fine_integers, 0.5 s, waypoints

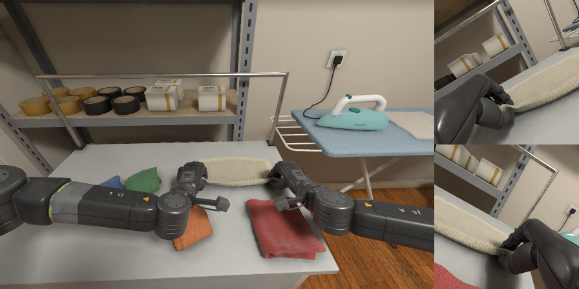R 561 -185 847, 51 21 -83, 85 3 53, 2, tips 15 35 124, 21 52 126, 4 52 125, -13 50 121, -28 55 109. L 555 43 850, 53 -18 -83, -85 -2 -53, 3, tips 15 -37 124, 20 -54 125, 4 -55 125, -12 -53 121, -27 -50 109. Base. Head 0 27. Camera 170 -1 1278, 80 0 -60, 0 -100 0
56084,-18514,84704,18817,20577,7638,167,1542,3538,12403,2144,5198,12616,364,5211,12526,-1250,5018,12076,-2766,5474,10890,55502,4282,84971,-19300,19953,-7480,251,1513,-3680,12357,2048,-5405,12539,400,-5458,12530,-1201,-5341,12068,-2711,-4968,10944,0,0,0,-14,4709

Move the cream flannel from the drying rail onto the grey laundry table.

55259,-18514,83900,18823,20583,7625,0,1592,4640,12103,2043,4296,12265,463,4871,12381,-1248,4999,12067,-2698,5508,10947,54629,4300,84158,-19292,19966,-7465,0,1722,-5182,11788,1996,-4416,12147,469,-5019,12313,-1200,-5324,12060,-2717,-4961,10943,2,34,1,-14,4720
